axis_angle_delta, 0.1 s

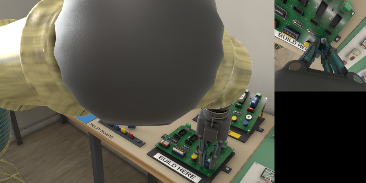R 571 -555 54, 1 -1 -100, 39 -92 1, 15. Base. Camera 55 -838 556, 58 67 -46, 76 -65 0

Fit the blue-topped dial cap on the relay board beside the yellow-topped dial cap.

position: 0.0 -0.1 -1.0; rotation: 0.02 0.00 -1.00 1.5; gripper: 0.8
base: 0.0 0.0 0.0
